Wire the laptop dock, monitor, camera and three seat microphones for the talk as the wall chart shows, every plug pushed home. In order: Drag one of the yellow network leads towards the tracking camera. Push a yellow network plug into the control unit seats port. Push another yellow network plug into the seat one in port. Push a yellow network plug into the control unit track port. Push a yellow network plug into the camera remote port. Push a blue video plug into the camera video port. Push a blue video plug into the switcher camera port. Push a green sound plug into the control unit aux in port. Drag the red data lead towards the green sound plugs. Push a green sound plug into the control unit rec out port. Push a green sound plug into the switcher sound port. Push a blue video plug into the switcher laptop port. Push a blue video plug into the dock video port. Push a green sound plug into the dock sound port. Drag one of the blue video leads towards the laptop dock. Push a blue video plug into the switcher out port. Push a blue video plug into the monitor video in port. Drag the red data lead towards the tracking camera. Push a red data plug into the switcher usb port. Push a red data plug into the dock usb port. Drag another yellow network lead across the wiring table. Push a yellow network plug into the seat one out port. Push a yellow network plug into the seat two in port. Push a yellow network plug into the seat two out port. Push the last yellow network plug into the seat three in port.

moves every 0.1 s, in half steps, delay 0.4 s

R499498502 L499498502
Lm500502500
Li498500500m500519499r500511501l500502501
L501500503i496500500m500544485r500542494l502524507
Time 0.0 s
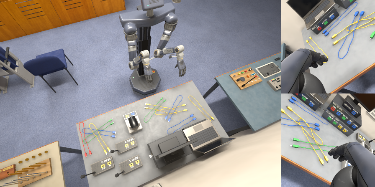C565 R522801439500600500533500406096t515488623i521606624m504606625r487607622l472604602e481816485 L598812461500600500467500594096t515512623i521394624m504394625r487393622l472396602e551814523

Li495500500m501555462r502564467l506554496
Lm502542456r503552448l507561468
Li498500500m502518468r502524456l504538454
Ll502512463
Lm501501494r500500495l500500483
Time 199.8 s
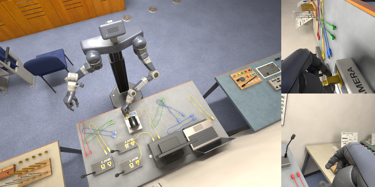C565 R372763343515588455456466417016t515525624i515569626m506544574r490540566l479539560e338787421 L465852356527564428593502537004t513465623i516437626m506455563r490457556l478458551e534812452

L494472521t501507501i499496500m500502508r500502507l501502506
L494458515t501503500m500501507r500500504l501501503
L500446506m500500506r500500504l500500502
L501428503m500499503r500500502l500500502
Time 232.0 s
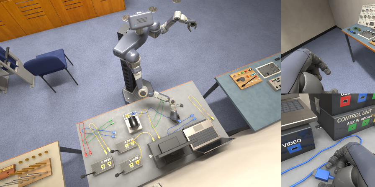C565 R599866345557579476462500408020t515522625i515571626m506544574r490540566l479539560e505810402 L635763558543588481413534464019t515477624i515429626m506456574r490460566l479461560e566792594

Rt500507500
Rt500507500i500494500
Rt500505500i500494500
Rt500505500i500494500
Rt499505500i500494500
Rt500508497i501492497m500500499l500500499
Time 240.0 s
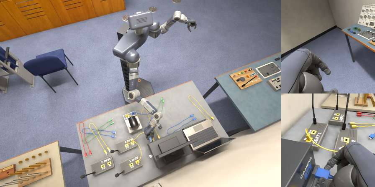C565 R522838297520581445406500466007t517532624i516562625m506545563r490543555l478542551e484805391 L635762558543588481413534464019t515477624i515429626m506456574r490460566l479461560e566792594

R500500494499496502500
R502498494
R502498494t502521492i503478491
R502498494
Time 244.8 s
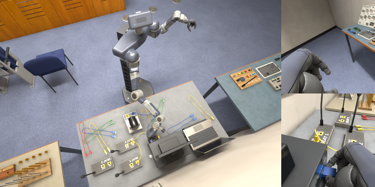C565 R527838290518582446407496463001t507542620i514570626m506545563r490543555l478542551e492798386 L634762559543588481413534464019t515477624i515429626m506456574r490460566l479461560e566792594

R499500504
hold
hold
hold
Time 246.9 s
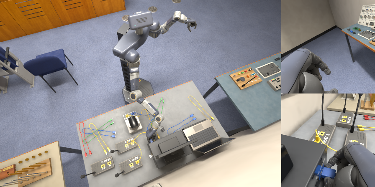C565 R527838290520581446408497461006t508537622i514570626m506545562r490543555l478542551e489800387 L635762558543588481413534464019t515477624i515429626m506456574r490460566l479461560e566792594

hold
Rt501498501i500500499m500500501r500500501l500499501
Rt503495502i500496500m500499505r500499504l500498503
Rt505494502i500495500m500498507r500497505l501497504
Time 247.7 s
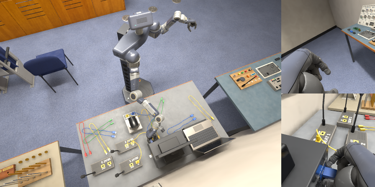C565 R527838290520581446408497461012t510531623i515573625m506545564r490542557l478541552e489799387 L635762558543588481413534464019t515477624i515429626m506456574r490460566l479461560e566792594

Rr500500502
Rr500500501l501500502
hold
hold
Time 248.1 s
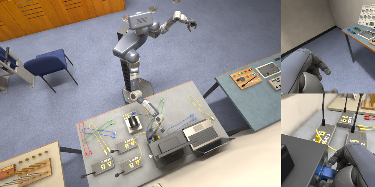C565 R527838290521581446408497461015t514527624i515570626m506543572r490540563l478540556e489800387 L635762558543588481413534464019t515477624i515429626m506456574r490460566l479461560e566792594

R492502512i500497499
R484504522i499497499
R481506525
R482504521
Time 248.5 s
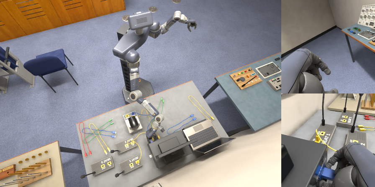C565 R526838290520581446408497461015t515527624i515569626m506544573r490540565l479540558e489800387 L635762558543588481413534464019t515477624i515429626m506456574r490460566l479461560e566792594

R491502514t500499500i500501500
R496500505m500500501r500500501l500499501
Rt500499501
hold
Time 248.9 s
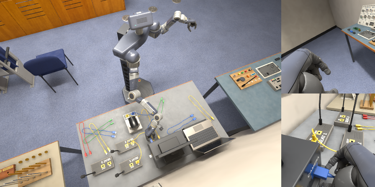C565 R523840294521581446408497461014t515527624i515567625m506544573r490540565l479540558e484804390 L635762558543588481413534464019t515477624i515429626m506456574r490460566l479461560e566792594

hold
hold
R498498499t501506500i500496500
hold
Rt500506500i500496500
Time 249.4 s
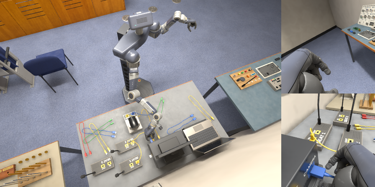C565 R523840295520581446408497461016t514525625i515568625m506544574r490540566l479539559e484804390 L635762558543588481413534464019t515477624i515429626m506456574r490460566l479461560e566792594

Rt500502500i500496500
Rt500499500i500496500
Rt501505498i501496499
R500500500t502514496i502489497m500500498r500500498l500501498
R503498499t502516495i502489496m500500497r500500497l501500497
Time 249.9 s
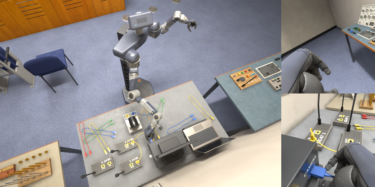C565 R523840295521581446408497461009t515530625i515565625m506544574r490540566l479539559e484804390 L635762558543588481413534464019t515477624i515429626m506456574r490460566l479461560e566792594

R505496498t501514496m500500497l501501497
R506496496t502516495i502485495m500500497r500500497l501501497
R508494494t503518494i503482494m500500497r500500497
R508494494t504520493i504479492m500500497l500500498
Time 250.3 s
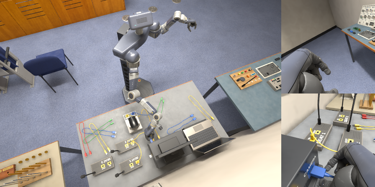C565 R523840295520581446408497461007t515531624i516563625m506544574r490540565l478539559e484804390 L635762558543588481413534464019t515477624i515429626m506456574r490460566l479461560e566792594

R511492493t504522492i504477491m500500497r500500497l500500498
R511494491t505525490i505474489m500500497l500500498
R511494491t505525490i505473489m500500497r500501497l500501498
R514494490m500500497l500501498
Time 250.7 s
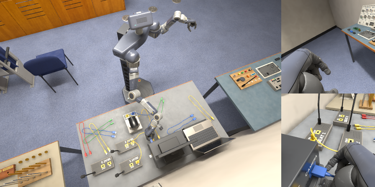C565 R524840294520582446408497461005t514533624i515564625m506544570r490540561l479540555e485803390 L635762558543588481413534464019t515477624i515429626m506456574r490460566l479461560e566792594

Rm500500497
Rm500501498r500501499l500501499
hold
hold
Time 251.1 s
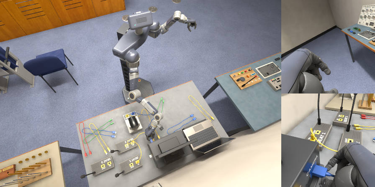C565 R524839294519582446408497462005t513534623i515564625m507544566r490540558l479540553e486803389 L635762559543588481413534464019t515477624i515429626m506456574r490460566l479461560e566792594

R508496494t507524490r499501499
R503496499
R499498502
R497498503
hold
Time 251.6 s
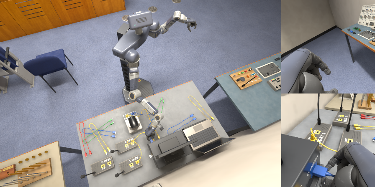C565 R524839294519582446407497462005t513535623i515564625m507545563r490542557l478542551e487802389 L635762559543588481413534464019t515477624i515429626m506456574r490460566l479461560e566792594

hold
hold
Rt502513496i502486496
Rt500501500i500501500
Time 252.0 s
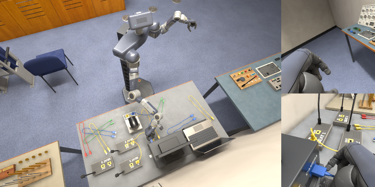C565 R524839295520582446408497461005t515534624i515564625m507545563r490542556l478542551e485804390 L635762558543588481413534464019t515477624i515429626m506456574r490460566l479461560e566792594

R500498500t500499500i500502500
Rt500498500i500503500
R497494503t500496500i500503500
R495490509t500491500i500506500m500499503r500499502l500499501
R490484518i500505500m500499507r501497503l500500503
R489476526i500502500m500498507r500499506l500499504e478508507
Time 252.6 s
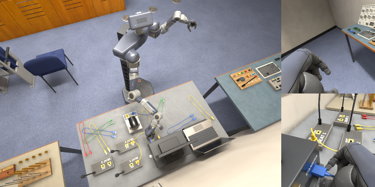C565 R524839295521581446408497461008t514533624i515566625m507545563r490542556l478542551e485804390 L635762558543588481413534464019t515477624i515429626m506456574r490460566l479461560e566792594

R490464535500492500500i500499500m500500506r500499504l501497504
R496452541502482501500t501499500m500500505r500500503l501498505
R511434546502468501500m500500502r500500502
R529418550502454501500m500500502r500500502e463506510
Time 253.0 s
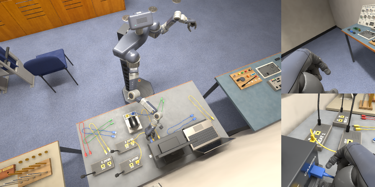C565 R523837296521581446408497461017t514525624i515571625m507544566r490541558l478541552e484805391 L635762558543588481413534464019t515477624i515429626m506456574r490460566l479461560e566792594

R543414553502448501500r500500502l500500502e468496501
R551416554502444501500r500500502e477488494
R557422556502442501500r500500502e482486490
R560428559502444501500e488482485
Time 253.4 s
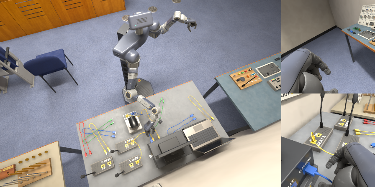C565 R524827305528582449414497449019t515523624i515571625m507543573r490540563l479539558e476808394 L635762558543588481413534464019t515477624i515429626m506456574r490460566l479461560e566792594

R562434564503444499500e493482483
R564442571503444499500e496484486
R562450579501444498500e500488489
R561460585499446496500e500492494
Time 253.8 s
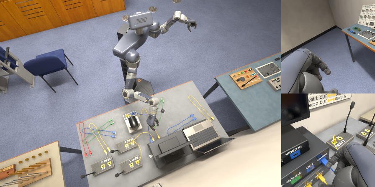C565 R535809317544583466442497419019t515523624i515571625m507543573r490540565l478539560e470807394 L635762558543588481413534464019t515477624i515429626m506456574r490460566l479461560e566792594

R554472589499450496500e501500498
R546482586499454497500e503504503
R531486568499470497500e506504502
R516486546499488497500e506500500
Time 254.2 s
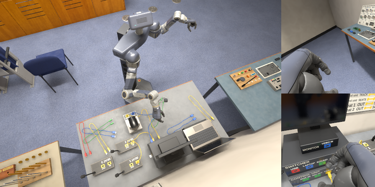C565 R550796333554583487480498402019t515523624i515571625m507543574r490540566l478539560e470803391 L635762558543588481413534464019t515477624i515429626m506456574r490460566l479461560e566792594

R505492523e503500497
Re501500498
R497498501
hold
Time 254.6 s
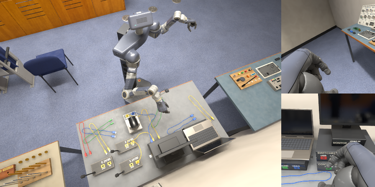C565 R560792352558582504511497401019t515523624i515571625m507543574r490540566l478539560e470803391 L635762558543588481413534464019t515477624i515429626m506456574r490460566l479461560e566792594

L497500501
R498506499e500508500 L497508501e500508500
R498520499e500522500 L497520501e500522500
R497536501e499536502 L497534501e501536498
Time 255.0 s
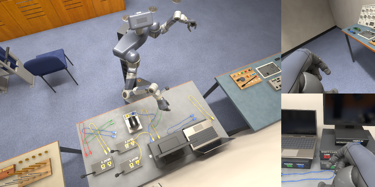C565 R561791355558581505512497401019t515523624i515571625m507543574r490540566l478539560e471803390 L635762558543588481413534464019t515477624i515429626m506456574r490460566l479461560e566792594

R497548501e498546506 L497546501e497546497
R498550499e500548506 L498550499e495550496
R496542499e501544503 L497544501e499544497
R496538501e501540498 L497538501e502538501
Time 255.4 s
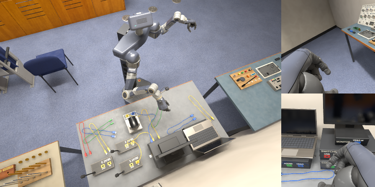C565 R561794354558581505512497401019t515523624i515571625m507543574r490540566l478539560e471807391 L635766558543588481413534464019t515477624i515429626m506456574r490460566l479461560e566797594

R497540501e501540498 L497538501e502540501
R497542501e500542500 L497540501e501542498
R497540501e502540501 L498540499e501542498
R497536501e501538498 L498536499e502538501
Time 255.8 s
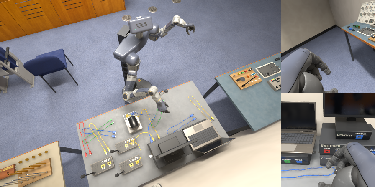C565 R561804354558581505512497401019t515523624i515571625m507543574r490540566l478539560e470817392 L635776558543588481413534464019t515477624i515429626m506456574r490460566l479461560e565807594

R500536500e501538496 L497536501e502536501
R498530499e503534492 L497532501e505532504
R497518501e503524491 L497520501e507520505
hold
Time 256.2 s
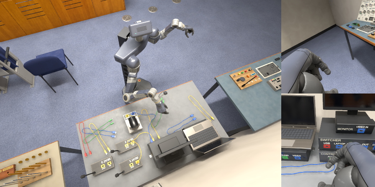C565 R561812354558581505512497401019t515523624i515571625m507543574r490540566l478539560e470824392 L635784558543588481413534464019t515477624i515429626m506456574r490460566l479461560e565814593

hold
hold
hold
hold
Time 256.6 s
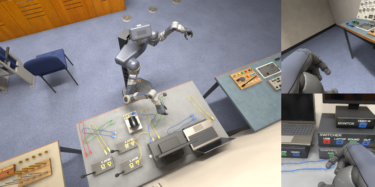C565 R561819354558581504512497401019t515523624i515571625m507543574r490540566l478539560e471831390 L635791558543588481413534464019t515477624i515429626m506456574r490460566l479461560e566820594

R495490509500492500500
R491480520500484500500
R488488530500474500500
R484508539501464498500
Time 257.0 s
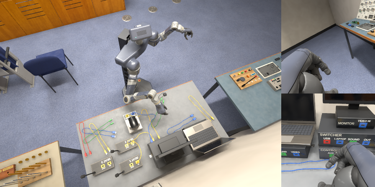C565 R561819354558581505512497401019t515523624i515571625m507543574r490540566l478539560e471831391 L635791558543588481413534464019t515477624i515429626m506456574r490460566l479461560e566820594

R484528547503456499500
R486538552503450499500e472528539
R492548554503448499500e478528539
R494554553503446499500e487528538
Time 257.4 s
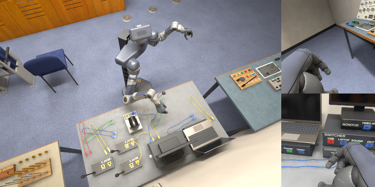C565 R560816358557582511523497403019t515523624i515571625m507543574r490540566l478539560e469831391 L635791558543588481413534464019t515477624i515429626m506456574r490460566l479461560e566820594

R500558549503444499500e496522528
R506562544503444499500e502514518
R511566542502444501500
R516568539502446501500
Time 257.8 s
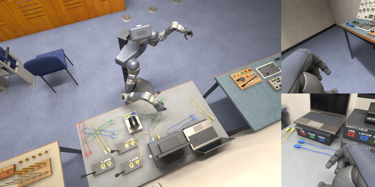C565 R557824370550581532556498417019t515523624i515571625m507543574r490540566l478539560e463837399 L635791558543588481413534464019t515477624i515429626m506456574r490460566l479461560e566820594

R520572534502448501500
R519572530502452501500
R515562524500466500500
R509548518500484500500
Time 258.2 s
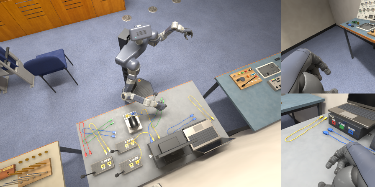C565 R558838381533580551585499447019t515523624i515571625m507543574r490540566l478539560e464841403 L635791558543588481413534464019t515477624i515429626m506456574r490460566l479461560e566820594

R500524511500494500500 L497498501
R499506504
hold
hold
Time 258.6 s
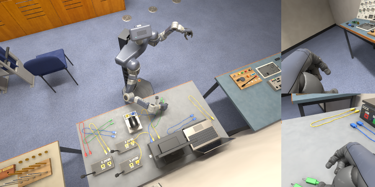C565 R561853388513579560598500478019t515523624i515571625m507543574r490540566l478539560e469841402 L635791558543588481413534464019t515477624i515429626m506456574r490460566l479461560e566820594

hold
hold
hold
R498500499
hold
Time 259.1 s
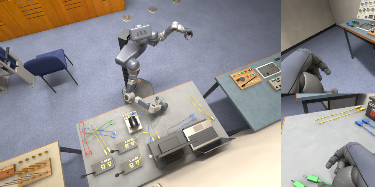C565 R562856389512579561598500481019t515523624i515571625m507543574r490540566l478539560e470842403 L635791558543588481413534464019t515477624i515429626m506456574r490460566l479461560e566820594

hold
R498498499
hold
R499508508i500498500e494502504
R500528523t500507499i501491498r500500499l501500499e493514521
R502538530t500502500i500497500r500500501l501500500e496522530
R503534529t500506499i500494499r500501500e498520531
R502526524t501514496i502486496m500500498r500501498l500500498e500514525
R500522519t500501500i500498500m499500501r499500500l499500500e499512521
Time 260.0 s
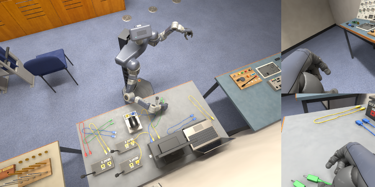C565 R562858390512579561598500481018t515523624i515570625m507543574r490540566l478539560e469842403 L635791558543588481413534464019t515477624i515429626m506456574r490460566l479461560e566820594

R500516511t501508498i501492498m500500499r500500499l500500498e499508515
Rt499491503i498511503m500500502r500500502l500500501e500504506
R499500502
Rt499492502i499510502r500500501
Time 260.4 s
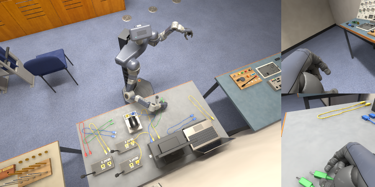C565 R563865396512579561598500481001t516534622i516558623m507543573r490541565l479539559e469846409 L635791558543588481413534464019t515477624i515429626m506456574r490460566l479461560e566820594

Rt499496501i499503501
Rt499506500i500495500
Rt500507500
Ri501492500
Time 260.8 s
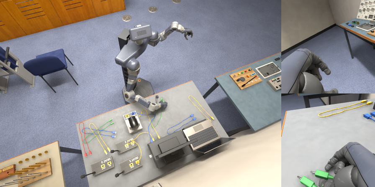C565 R563866397512579561598500481012t515528624i515566625m507543574r490541566l479539559e469847411 L635791558543588481413534464019t515477624i515429626m506456574r490460566l479461560e566820594

Rt500506500i501494500
Ri501494500
Rt500505500i501493500
Rt500505498i501494498m500500499
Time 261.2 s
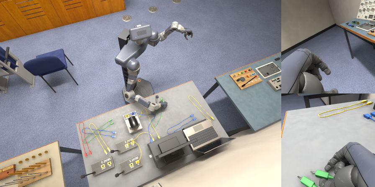C565 R563866397512579561598500481006t515532625i515562626m507543575r490541566l478539559e469847411 L635791558543588481413534464019t515477624i515429626m506456574r490460566l479461560e566820594

Rt500511496i502488495m500500497r500500497l501500498
Rt501514494i503485493
Rt500509497i501492497m500500497r500500497l501500497
Rm500500497r500500497l501500497
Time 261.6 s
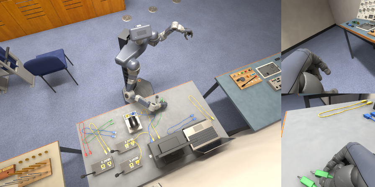C565 R563866397512579561598500481002t516534625i516559627m507543575r490541566l478539559e469847410 L635791558543588481413534464019t515477624i515429626m506456574r490460566l479461560e566820594

Rm500500497
Rm500500497r500500497l500500498
Rt501508498m500500497r500500497l500500498
hold
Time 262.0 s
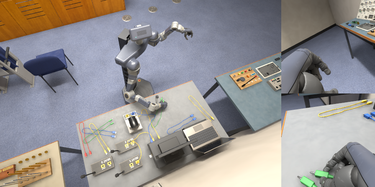C565 R563866397512579561598500481001t516534624i517558626m507543571r490540563l479539557e469847411 L635791558543588481413534464019t515477624i515429626m506456574r490460566l479461560e566820594

R497486501m500500497r500501497l500501498
R499460504498502499500
R497430503
R495406502m500501498r500501499l500501499e497474459
R492388499500502500500e496464446
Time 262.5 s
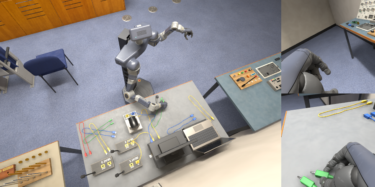C565 R563866397512579561598500481001t515534624i516558626m507544567r490540559l479539553e469847411 L635791558543588481413534464019t515477624i515429626m506456574r490460566l479461560e566820594

R487382494500504500500e499458442
R482382485501506498500t501509497i501491497r499501499l500501499e499452442
R479384474501508498500t502511496i502489496m500500499e499444442
R477390458500508500500t502513496i502488496e499438442
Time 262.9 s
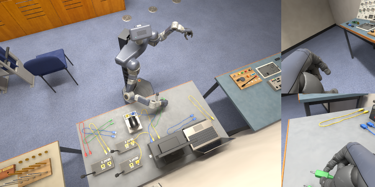C565 R563850397513579559598500480002t515534624i516558626m507544564r490542557l478541552e469844406 L635791558543588481413534464019t515477624i515429626m506456574r490460566l479461560e566820594

R477400439498510499500t502514496i503486495e499434447
R480418419498512499500t502516495i503484494e499438453
R485442402498512499500t502518494i503482493e503444461
R492468396500518500500t501515495i501485494e503458473
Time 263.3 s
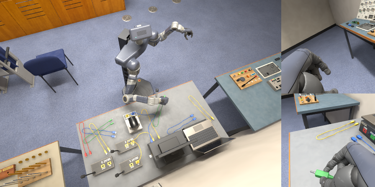C565 R559824393516580558597499474002t516535624i516558625m507545563r490542556l478542551e468833393 L635791558543588481413534464019t515477624i515429626m506456574r490460566l479461560e566820594

R498494402501530498500t501509497i500490496r500501499e497480490
R502512416499544497500t501511497i501488496e487504506
R503524431499552497500t501513496i502486495r500501500e482520515
R505528443499556497500t502515495i503485494
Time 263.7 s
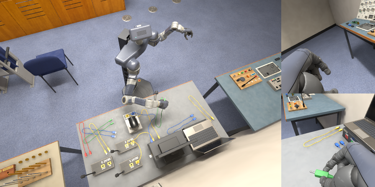C565 R556808374521580556594499466001t516535624i517558626m507545563r490542556l478542551e468820383 L635791558543588481413534464019t515477624i515429626m506456574r490460566l479461560e566820594

R506530451501558498500t502517494i503483493
R509534456501560498500i503482493
R509536461501558498500
R510536465500558500500
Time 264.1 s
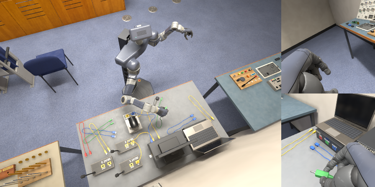C565 R557811356539580546578498437001t516535624i516558626m507545563r490543556l478542551e466819383 L635791558543588481413534464019t515477624i515429626m506456574r490460566l479461560e566820594

R511538470500558500500t502515495i503485495e511524517
R512540472501558498500t502517494i503484494e520524515
R514542473501558498500i503482493e531524513
R513544475500558500500e541522510
